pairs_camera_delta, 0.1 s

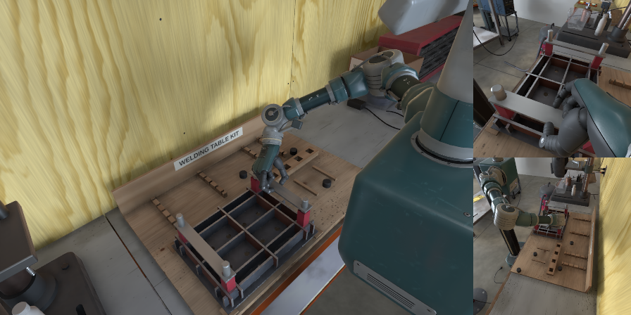R 125 97 873, 39 89 25, -74 46 -49, 16, tips 18 26 107, 17 67 108, 6 45 62, -10 43 56, -22 42 51. Base. Camera 749, -6 -78 -62

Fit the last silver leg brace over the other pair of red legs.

position x=+0 y=+7 z=+5 rotation rx=+2.6 ry=-1.6 rz=+1.8 grip=-15 thumb thumb_x=+1 thumb_y=+10 thumb_z=-4 index index_x=+2 index_y=-11 index_z=-5 middle middle_x=+0 middle_y=-1 middle_z=+1 ring ring_x=+0 ring_y=+0 ring_z=-1 little little_x=+1 little_y=-1 little_z=+1 | base forward=+0 left=+0 turn_left=+0.0
